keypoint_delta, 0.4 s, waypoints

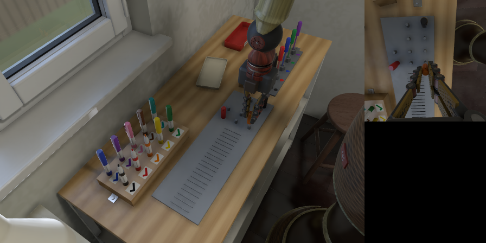R 172 676 606, 0 100 0, 83 0 -56, 15. Camera 755, -4 76 65, 100 6 0

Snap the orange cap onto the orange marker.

R368420453513500492489500509
